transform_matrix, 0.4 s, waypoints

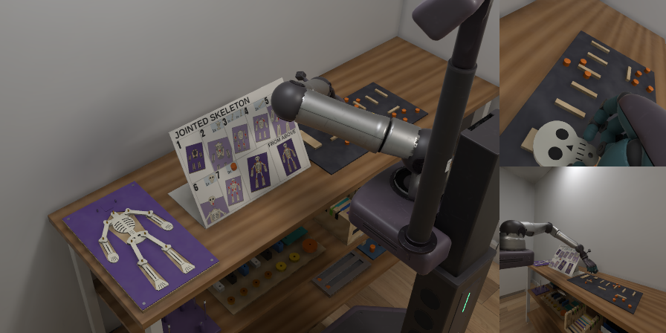R 561 -202 62, 20 0 -98, -1 -100 0, 13, tips 17 26 107, 17 66 108, 6 44 68, -10 41 60, -21 41 54. Base. Camera -564 1105 1364, 57 -49 -66, -65 -76 0
matrix: 0.980 -0.008 0.201 0.561 -0.008 -1.000 0.002 -0.202 0.201 -0.004 -0.980 0.062; gripper: 0.013; thumb: 0.017 0.026 0.107; index: 0.017 0.066 0.108; middle: 0.006 0.044 0.068; ring: -0.010 0.041 0.060; little: -0.021 0.041 0.054
base: 0.000 0.000 0.000

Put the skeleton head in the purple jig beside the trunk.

matrix: 0.998 -0.017 0.065 0.461 -0.017 -1.000 0.004 -0.162 0.065 -0.005 -0.998 0.088; gripper: 0.000; thumb: 0.017 0.029 0.105; index: 0.017 0.063 0.107; middle: 0.006 0.044 0.066; ring: -0.011 0.042 0.059; little: -0.021 0.041 0.053
base: 0.000 0.001 0.000
